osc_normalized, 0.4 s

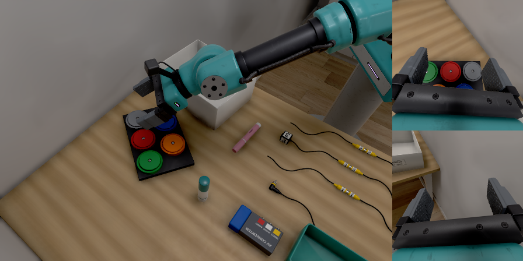R 555 -139 273, 90 14 -42, 33 -85 42, 94. L 928 355 157, 86 9 -51, 10 -99 0, 94. Camera 860 807 677, -8 -58 -81, -99 10 3

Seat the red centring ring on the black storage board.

done
